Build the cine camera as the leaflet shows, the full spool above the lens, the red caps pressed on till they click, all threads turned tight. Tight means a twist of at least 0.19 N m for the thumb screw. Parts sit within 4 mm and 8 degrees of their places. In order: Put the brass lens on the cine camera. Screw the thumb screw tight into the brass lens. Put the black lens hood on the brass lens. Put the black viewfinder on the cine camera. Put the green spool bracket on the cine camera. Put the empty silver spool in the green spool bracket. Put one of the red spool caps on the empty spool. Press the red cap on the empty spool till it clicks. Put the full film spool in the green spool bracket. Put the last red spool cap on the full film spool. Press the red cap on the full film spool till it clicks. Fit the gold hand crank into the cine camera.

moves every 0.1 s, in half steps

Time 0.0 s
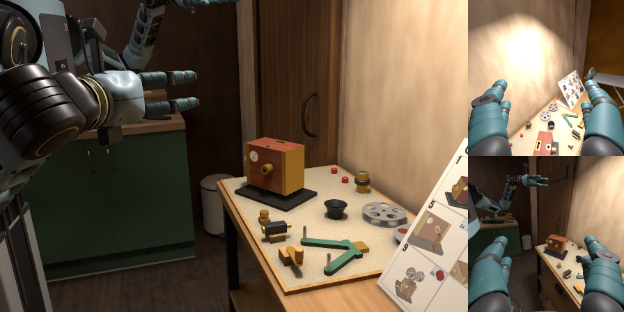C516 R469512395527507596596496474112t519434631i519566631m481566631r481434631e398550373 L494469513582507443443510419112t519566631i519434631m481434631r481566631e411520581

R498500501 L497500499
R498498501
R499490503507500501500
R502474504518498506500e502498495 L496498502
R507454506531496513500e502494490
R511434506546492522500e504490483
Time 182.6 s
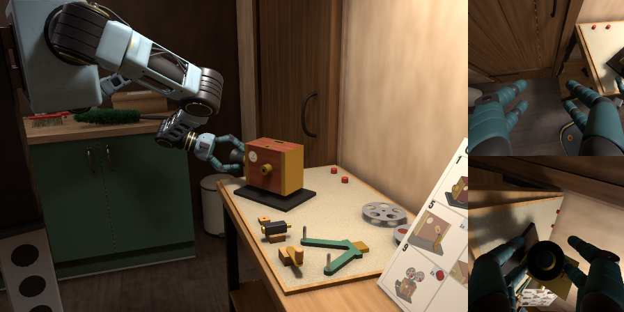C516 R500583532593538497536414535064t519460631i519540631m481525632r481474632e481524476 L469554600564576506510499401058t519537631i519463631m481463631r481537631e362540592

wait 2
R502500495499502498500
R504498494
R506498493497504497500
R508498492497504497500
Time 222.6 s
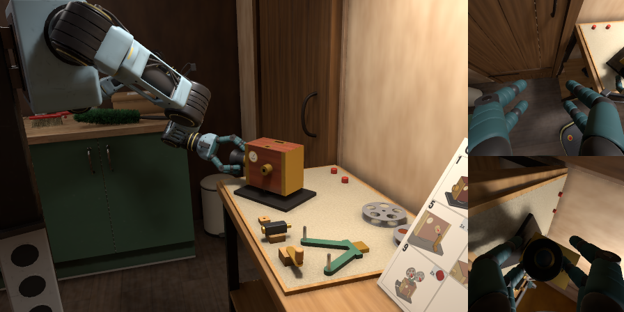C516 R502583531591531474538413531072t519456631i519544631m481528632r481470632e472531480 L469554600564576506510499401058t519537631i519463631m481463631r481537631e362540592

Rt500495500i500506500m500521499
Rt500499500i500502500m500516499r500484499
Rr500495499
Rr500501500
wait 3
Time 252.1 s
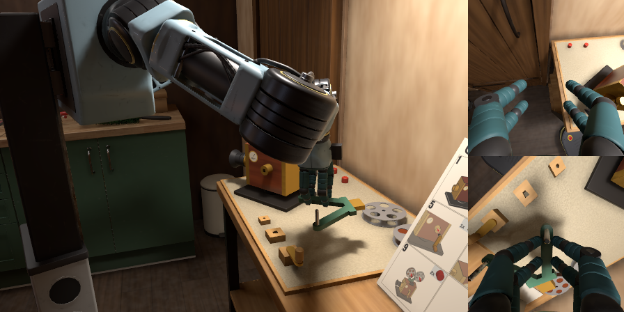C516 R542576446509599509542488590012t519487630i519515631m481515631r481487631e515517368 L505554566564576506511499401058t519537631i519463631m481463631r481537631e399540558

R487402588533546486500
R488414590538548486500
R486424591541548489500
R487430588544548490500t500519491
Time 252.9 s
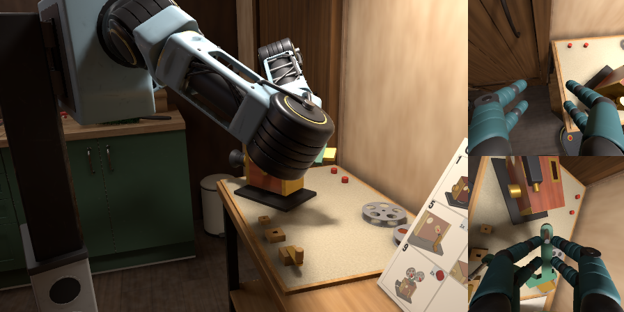C516 R539553475531586541576452543012t519487630i519515631m481515631r481487631e517526378 L505554566564576506511499401058t519537631i519463631m481463631r481537631e399540558

R484442570549542503500
R485444567550540505500
R485446563551540507500
R486448558551540509500
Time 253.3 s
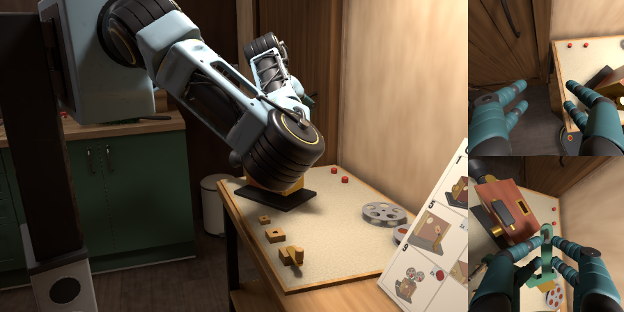C516 R537544486540574555584447510012t519487630i519515631m481515631r481487631e516533385 L505554566564576506511499401058t519537631i519463631m481463631r481537631e399540558

R486448554552538510500
R488448549553536512500
R489452546553534512500e474538535
R489454541554534514500
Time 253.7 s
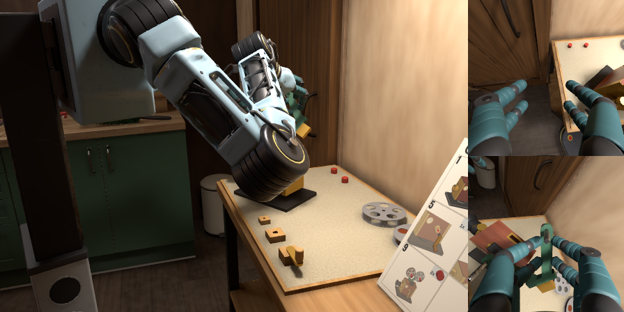C516 R536536495547559565587455478012t519487630i519515631m481515631r481487631e512540391 L505554566564576506511499401058t519537631i519463631m481463631r481537631e399540558

R490456537552532515500
R490456533555530516500
R492460527555530518500
R492464523555528518500
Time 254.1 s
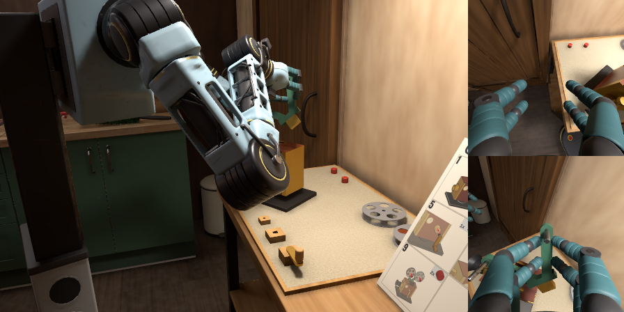C516 R535529501554544572584474453012t519487630i519515631m481515631r481487631e505546397 L505554566564576506511499401058t519537631i519463631m481463631r481537631e399540558

R494470518555526518500
R495474513556526520500e434536513
R496482510558524519500e425534508
R496490506558524519500e417532505
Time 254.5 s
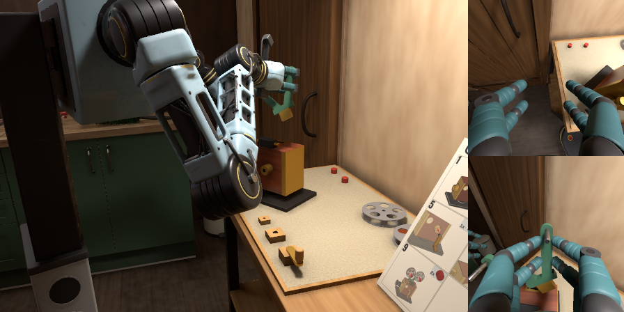C516 R534525503561527575578500437012t519487630i519515631m481515631r481487631e495552399 L505554566564576506511499401058t519537631i519463631m481463631r481537631e399540558

R496504502558522519500
R498518496558520519500
R499542492556518520500
R500564489553516519500t500518492i500468482m500468482
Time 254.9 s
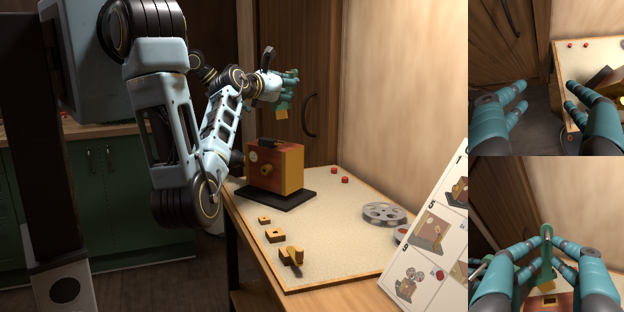C516 R535528503567511573568529433012t519487630i519515631m481515631r481487631e479557399 L505554566564576506511499401058t519537631i519463631m481463631r481537631e399540558

R499582487546512515500
R498588490535510511500e362496517
R496576491523506508500e390492523
R496558495e422492522
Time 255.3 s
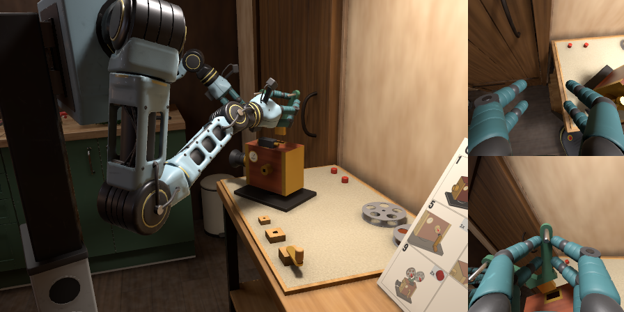C516 R535541502570502571563546437012t519487631i519515631m481515631r481487631e457557400 L505554566564576506511499401058t519537631i519463631m481463631r481537631e399540558

R496534495507502501500e462494512
R498516496e483498507
Re496500502
hold
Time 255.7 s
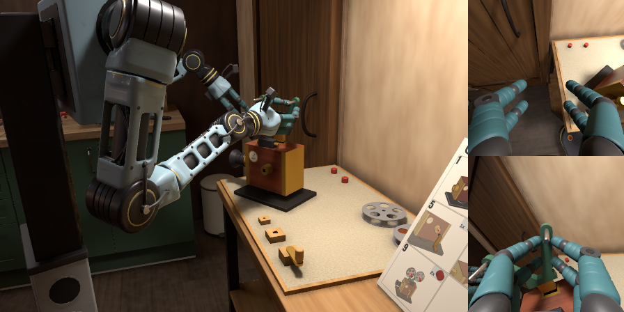C516 R535544502571500571562547437012t519487631i519515631m481515631r481487631e452556401 L505554566564576506511499401058t519537631i519463631m481463631r481537631e399540558

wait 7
R500498496
hold
hold
hold
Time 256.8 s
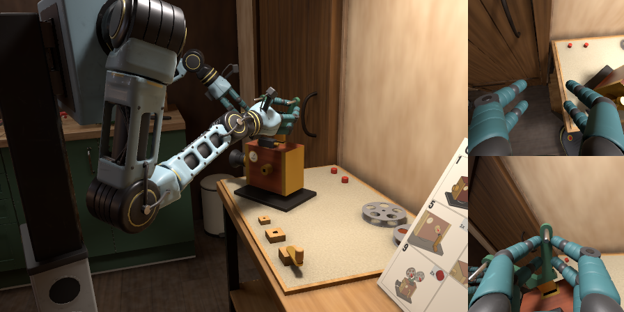C516 R535544502571500571562547437012t519487631i519515631m481515631r481487631e452556401 L505554566564576506511499401058t519537631i519463631m481463631r481537631e399540558

hold
R498500496501500502500
hold
R498504496
R499506498501500502500
R499510498
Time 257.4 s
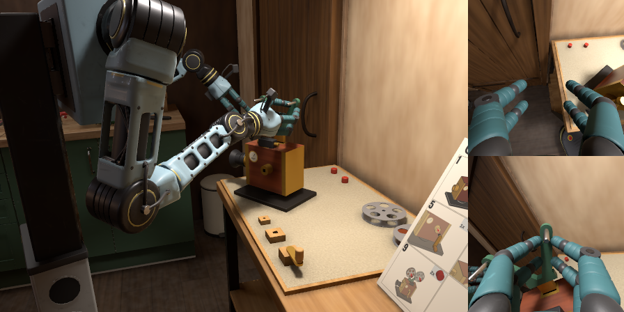C516 R535545502571501571562548437012t519487631i519515631m481515631r481487631e452556401 L505554566564576506511499401058t519537631i519463631m481463631r481537631e399540558

R499512498
R498512496501500502500
R498512496e488498507
R498514496e484496509
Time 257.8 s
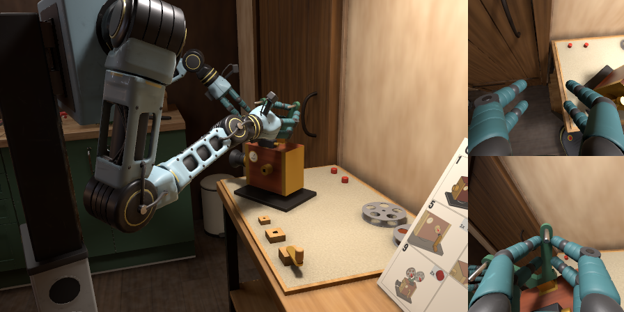C516 R535547502571501571561548438012t519487631i519515631m481515631r481487631e451556401 L505554567564576506511499401058t519537631i519463631m481463631r481537631e399540558

R499514498e483496511
R499514498e486496508
R498512496e490498507
R498514496
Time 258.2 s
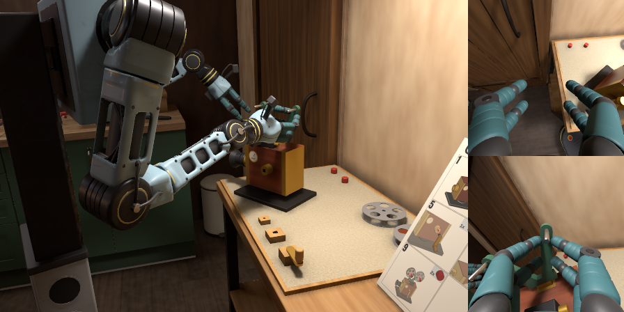C516 R535549502571501571561549438012t519487631i519515631m481515631r481487631e449555403 L505554567564576506511499401058t519537631i519463631m481463631r481537631e399540558

R498514496
R498512496
R498508496
R498504496
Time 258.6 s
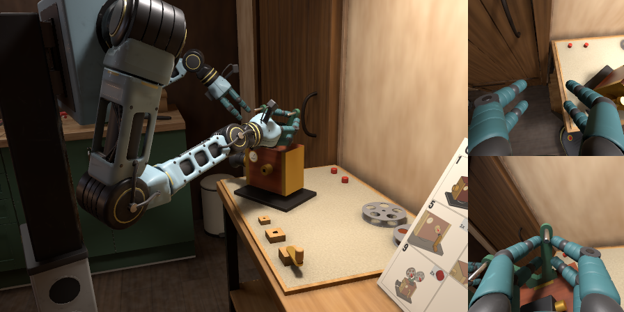C516 R535551502571501571561549438012t519487631i519515631m481515631r481487631e447555403 L505554567564576506511499401058t519537631i519463631m481463631r481537631e399540558

R499502498
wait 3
Rt500509497i500483493m500483493r500517493
R498500496t500499500i500499500m500501500r500501500
Rt500498500i500502500m500502500r500498500
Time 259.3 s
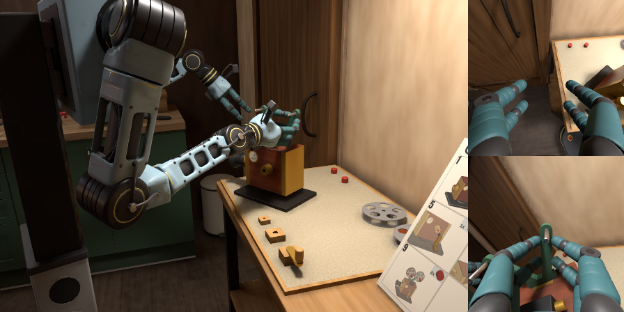C516 R535552502571501571561549438015t519486631i519516631m481516631r481486631e447555404 L505554566564576506511499401058t519537631i519463631m481463631r481537631e399540558

Rt500496500i500504500m500504500r500496500
Rt500492500i500507500m500507500r500491500
Rt500492500i500508500m500507500r500491500
Ri500505500m500504500r500494500
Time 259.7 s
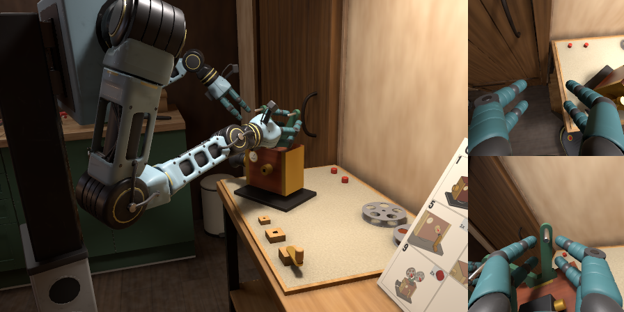C516 R535552501571501571561549438027t519479631i519522631m481522631r481479631e447555404 L505554566564576506511499401058t519537631i519463631m481463631r481537631e399540558

Rt500498500i500502500
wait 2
R496498495
R492498492
R484498483
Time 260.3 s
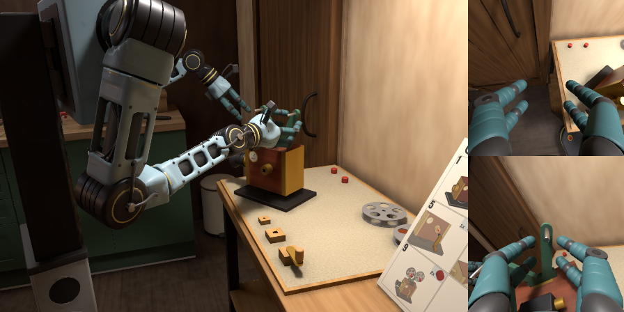C516 R534552501571502571561549438031t519477631i519524631m481523631r481477631e447555403 L505554567564576506511499401058t519537631i519463631m481463631r481537631e399540558

R476498475
R469498468
R465498463
R468498466
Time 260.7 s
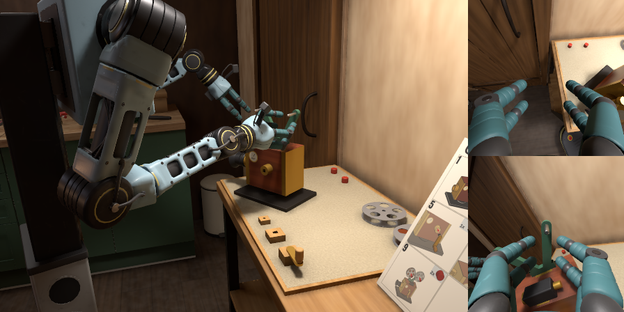C516 R530552497571502571561549438031t519477631i519524631m481523631r481477631e442553400 L505554566564576506511499401058t519537631i519463631m481463631r481537631e399540558

R475500472
R483500481
hold
hold
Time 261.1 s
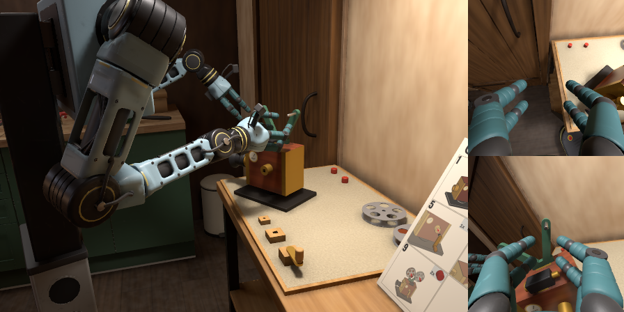C516 R527552494571502571561549438031t519477631i519524631m481523631r481477631e438550397 L505554566564576506511499401058t519537631i519463631m481463631r481537631e399540558

hold
hold
R504486494496498502500t500488500i500511500m500512500r500488500
R513472490491496504500t500476500i500523500m500524500r500476500
R528448484482492508500t500466500i500534500m500534500r500466500
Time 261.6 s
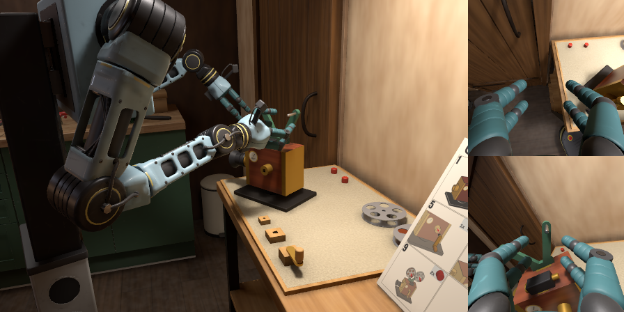C516 R528549493570504571561548437058t519462632i519536632m481536632r481464632e440551395 L505554567564576506511499401058t519537631i519463631m481463631r481537631e399540558

R542430476472488512500t500470499i500532499m500532499r500468499e682520417
R557420470463484516500t500481499i500522499
R569422462456480519500m500511499
R582438457451480518500
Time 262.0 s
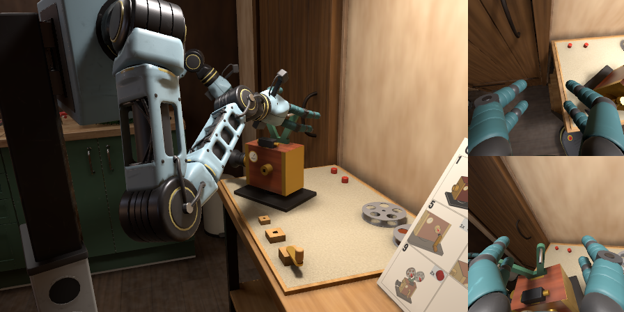C516 R536539490564521574563542434108t519438631i519562631m481562631r481439631e471553383 L505554566564576506511499401058t519537631i519463631m481463631r481537631e399540558

R592456450449478519500
R603472446449480519500
R610482441450480521500
R616486440452480520500e621402484
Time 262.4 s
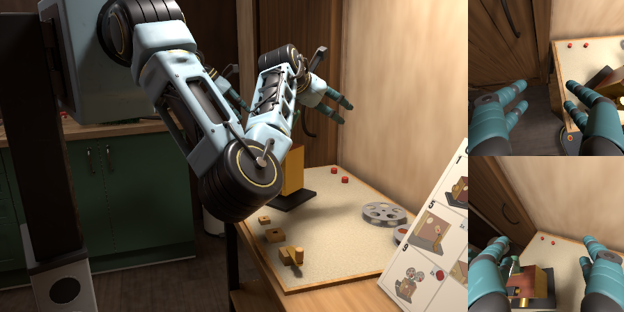C516 R554535481550550570567528432110t519437631i519563631m481563631r481437631e500541377 L505554566564576506511499401058t519537631i519463631m481463631r481537631e399540558

R618490439453480522500
R615498443453480522500
R606508447453482522500
R586532457454480519500
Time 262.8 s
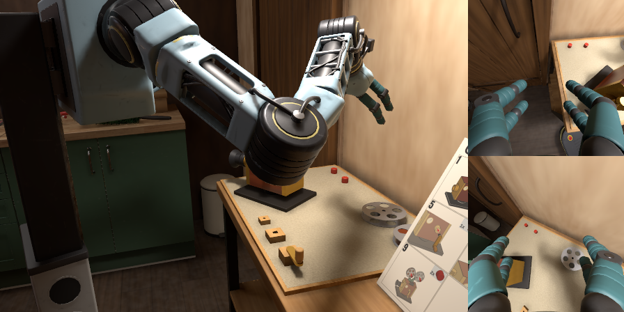C516 R572536472536573559572518433110t519437631i519563631m481563631r481437631e516528378 L505554566564576507511499401058t519537631i519463631m481463631r481537631e399540558

R568556467454480519500
R549584477452480520500
R537604484452482520500
R528618488451482518500
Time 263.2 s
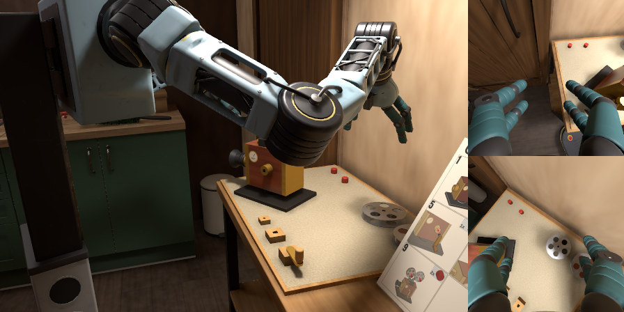C516 R581550467521589541578510438110t519437631i519563631m481563631r481437631e523524387 L505554566564576507511499401058t519537631i519463631m481463631r481537631e399540558

R524624490451480518500
R522626491451480518500
R520626491451480518500
R519624494457482516500
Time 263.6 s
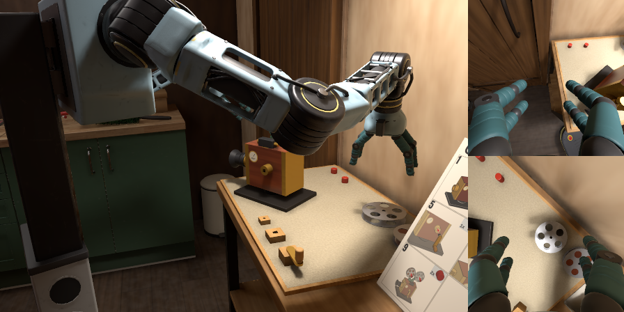C516 R585570466507598517584503446110t519437631i519563631m481563631r481437631e527524400 L505554566564576507511499401058t519537631i519463631m481463631r481537631e399540558

R517616495462484514500
R511602495472488510500
R507586495478492505500
R501564497
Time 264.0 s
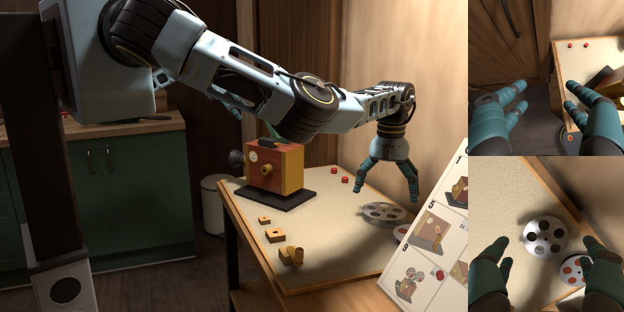C516 R587587465500600502587501451110t519437631i519563631m481563631r481437631e528524414 L505554566564576506511499401058t519537631i519463631m481463631r481537631e398540558

R499544498
hold
R497510499
hold
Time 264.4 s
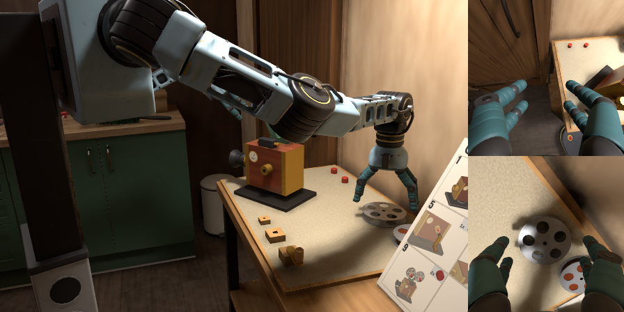C516 R587591465501600500587499452110t519437631i519563631m481563631r481437631e527524417 L505554566564576506511499401058t519537631i519463631m481463631r481537631e398540558

R497500499
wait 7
R496498500
hold
hold
hold
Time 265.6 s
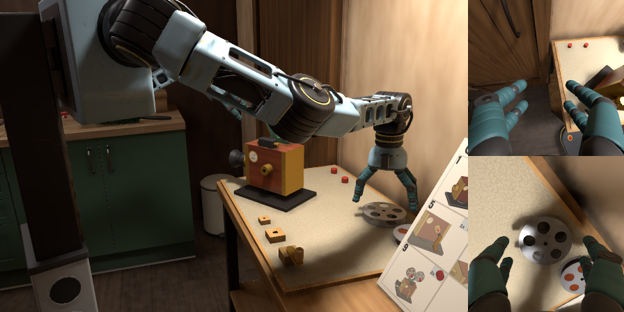C516 R587591465501600500587499451110t519437631i519563631m481563631r481437631e527525417 L505554566564576506511499401058t519537631i519463631m481463631r481537631e398540558

R497506499
R497514499
R496524502499502503500
R496530502
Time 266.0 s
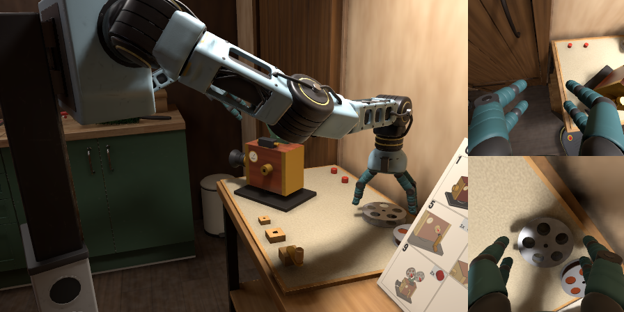C516 R587593465500600500587500451110t519437631i519563631m481563631r481437631e527525418 L505554566564576506511499401058t519537631i519463631m481463631r481537631e398540558

R496532500
R497530499
R497524499
R497516499
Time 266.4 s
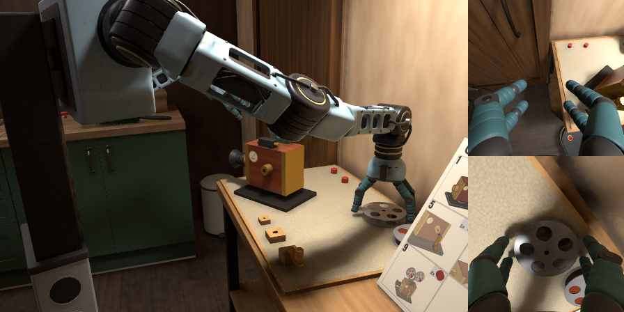C516 R587598465500600500587500451110t519437631i519563631m481563631r481437631e526525421 L505554566564576506511499401058t519537631i519463631m481463631r481537631e398540558

hold
hold
R497500497
hold
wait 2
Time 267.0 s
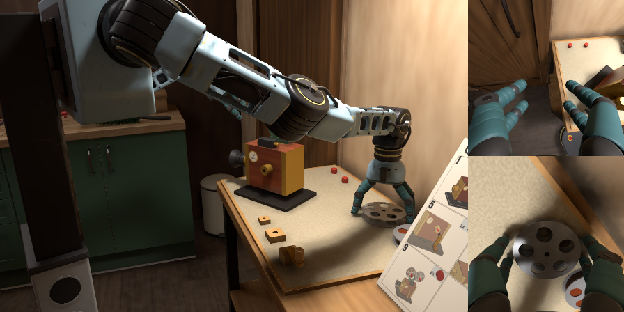C516 R586599465500600500587500451110t519437631i519563631m481563631r481437631e526525422 L505554566564576506511499401058t519537631i519463631m481463631r481537631e398540558

Rt500513500i500488500m500488500r500513500
hold
Rt500512500i500489500m500489500r500512500
Rt500504500i500497500m500496500r500504500
Ri500497501m500497501r500503501
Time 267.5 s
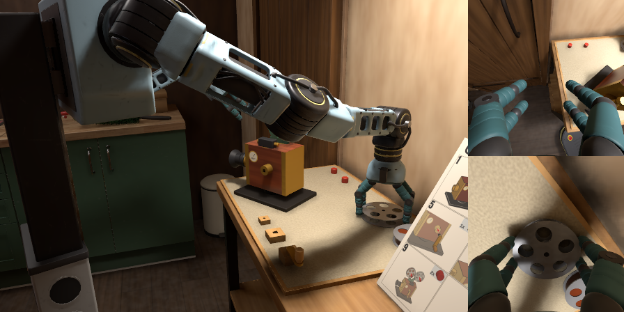C516 R586599465500600500587500451089t519449631i519554631m481554631r481448631e526525422 L505554566564576506511499401058t519537631i519463631m481463631r481537631e398540558

Rt500507501i500490502m500490502r500510502
Rt500512501i500482501m500482501r500517501
Rt500512501i500481501m500481501r500518501
hold
Ri500483501m500483501
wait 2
R498490496
R498480496501498497500
R492462497505500496500
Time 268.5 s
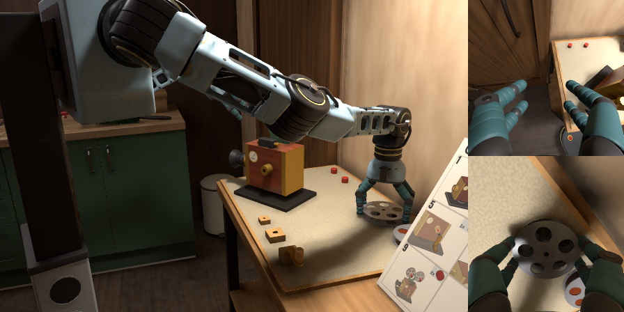C516 R587598465500600500587500451086t519450631i519552632m481552632r481449632e526525421 L505554566564576506511499401058t519537631i519463631m481463631r481537631e398540558

R481448495509500492500
R463440494516502487500e491520397
R445436493525504481500
R425438493533506475500
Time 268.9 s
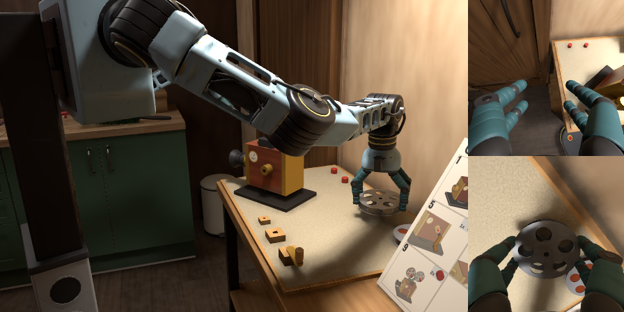C516 R583590465507600507587497450086t519450631i519552632m481552632r481449632e525529406 L505554566564576506511499401058t519537631i519463631m481463631r481537631e398540558

R410442492540506472500
R402444494544506471500
R397446493546506470500
R398446495545506468500
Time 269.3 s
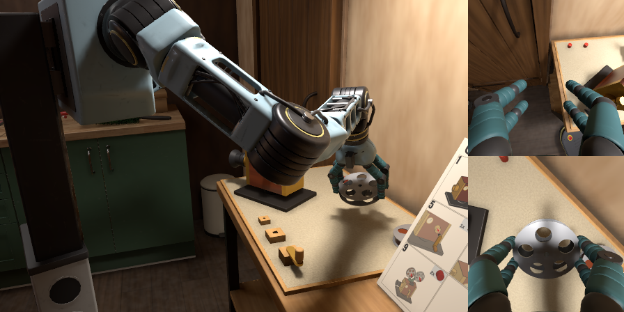C516 R569581464524593528584495446086t519450631i519552632m481552632r481449632e516531383 L505554566564576506511499401058t519537631i519463631m481463631r481537631e398540558

R398446495545506468500
R399446497545506468500
R400448499545506468500
R400448501545506468500
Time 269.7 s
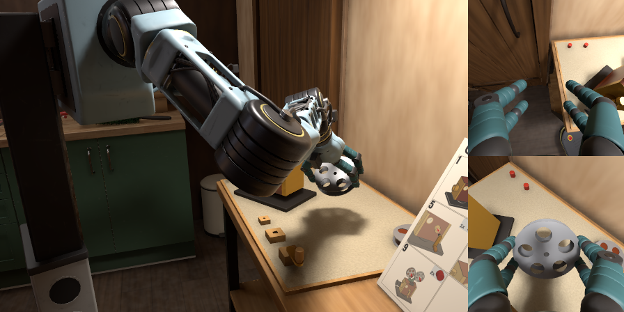C516 R554572464542578547580493441086t519450631i519552632m481552632r481449632e506525365 L505554566564576506511499401058t519537631i519463631m481463631r481537631e399540558

R400448505547506467500e432476436
R406446514547506467500e418504454
R412444524547504467500e400538473
R424442536547506467500e380570499
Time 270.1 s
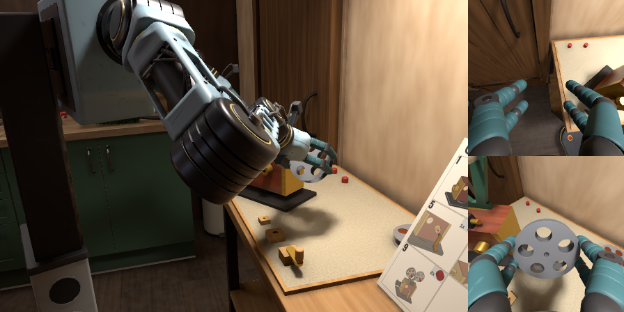C516 R541565465554558561577494437086t519450631i519552632m481552632r481449632e494525357 L505554566564576506511499401058t519537631i519463631m481463631r481537631e399540558

R433442548546508465500e367590524
R442440557546508465500
R445440565544508466500
R452444566542508467500
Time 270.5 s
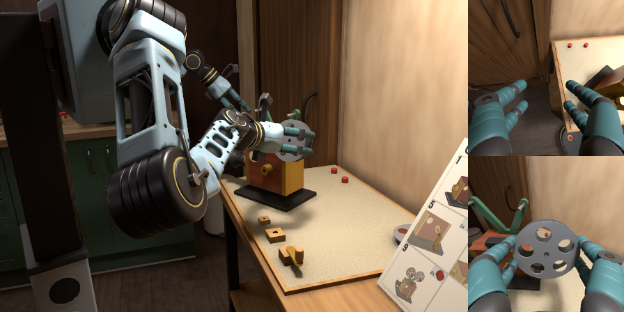C516 R530553474566527570574497432086t519450631i519552632m481552632r481449632e473539362 L505554566564576506511499401058t519537631i519463631m481463631r481537631e399540558

R459450567539506468500
R474460563531504476500
R491470556523502482500
R505482542e466528564
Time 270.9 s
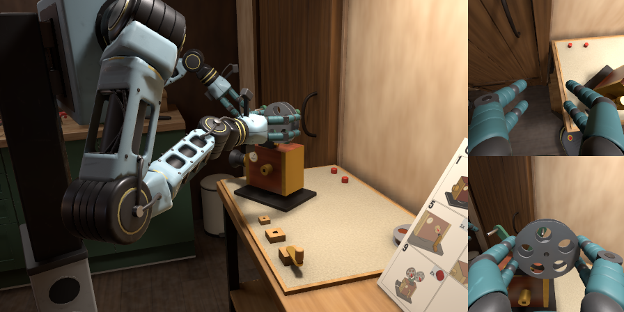C516 R526546485570504571571499430086t519450631i519552632m481552632r481449632e454548376 L505554566564576506511499401058t519537631i519463631m481463631r481537631e399540558

R512490528
R510496513
R506498504502500499500
hold
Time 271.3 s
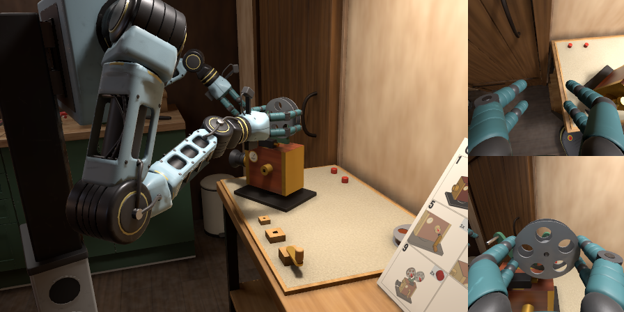C516 R527544488571501571571500429086t519450631i519552632m481552632r481449632e453551382 L505554567564576506511499401058t519537631i519463631m481463631r481537631e399540558

R499500498
hold
hold
hold
hold
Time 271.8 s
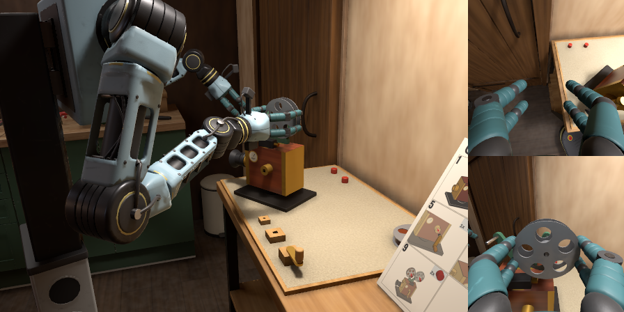C516 R528545489571500571571500429086t519450631i519552632m481552632r481449632e453551382 L505554566564576506511499401058t519537631i519463631m481463631r481537631e399540558

hold
R499498498
hold
R503498501
R503498503
R506496504
